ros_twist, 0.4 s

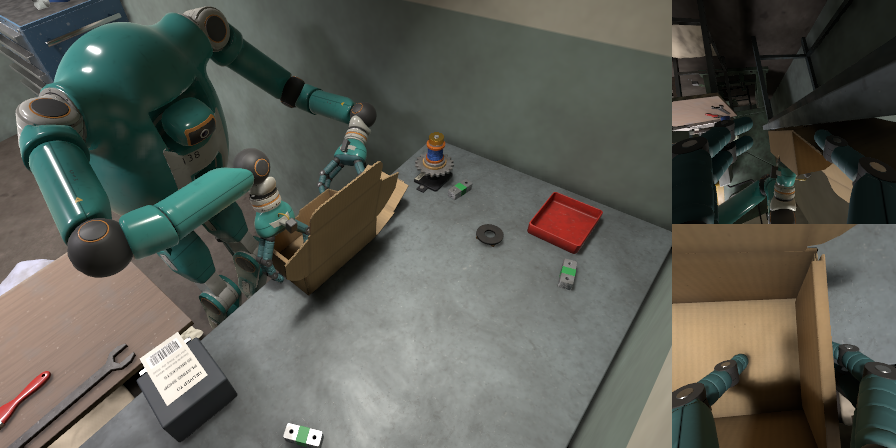R 471 -145 873, 31 -16 -93, -31 -95 6, 79, tips 0 -48 145, 12 47 146, -12 48 147. L 451 110 854, 11 -91 -39, 97 0 26, 68, tips 0 43 145, 12 -42 146, -12 -42 146. Base. Camera 896 -593 1614, -38 57 -72, 88 46 -10

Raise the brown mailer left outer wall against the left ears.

right_twist: {linear: {x: 0.000, y: 0.000, z: 0.000}, angular: {x: 0.00, y: 0.00, z: 0.00}}
right_gripper: {position: 0.092}
right_thumb: {thumb_x: 0.000, thumb_y: -0.004, thumb_z: 0.001}
right_index: {index_x: 0.000, index_y: 0.000, index_z: 0.000}
right_middle: {middle_x: 0.000, middle_y: 0.000, middle_z: 0.000}
left_twist: {linear: {x: 0.028, y: -0.016, z: 0.034}, angular: {x: 0.35, y: -0.95, z: -0.51}}
left_gripper: {position: 0.020}
left_thumb: {thumb_x: 0.000, thumb_y: -0.057, thumb_z: -0.011}
left_index: {index_x: 0.000, index_y: 0.051, index_z: -0.007}
left_middle: {middle_x: 0.000, middle_y: 0.052, middle_z: -0.007}
cmd_vel: {linear: {x: 0.000, y: 0.000}, angular: {z: 0.000}}
